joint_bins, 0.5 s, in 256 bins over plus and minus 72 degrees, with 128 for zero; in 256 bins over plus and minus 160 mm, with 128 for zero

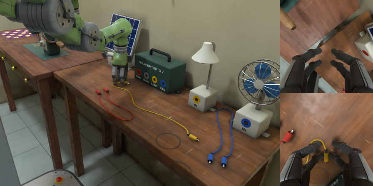R joints -28 7 38 45 147 109 135, 488 31 16, -2 2 -100, 78 62 0, 29, tips 19 -22 147, 18 22 147, -18 12 147, -18 -14 147. L joints 23 -28 81 51 136 125 -106, 447 355 135, 6 2 -100, 78 -63 3, 24, tips 18 20 147, 18 -20 147, -18 -20 147, -18 20 146. Torso joints 744. Base. Camera -147 -829 522, 59 66 -47, 76 -66 2

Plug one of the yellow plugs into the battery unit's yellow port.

128 129 127 128 128 127 129 58 128 128 128 128 128 128 128 127 128 128 126 129 128 128 128 128 128 128 128 49 128 128 128 128 128 128 128 128 128 128 128 128 128 128 128 128
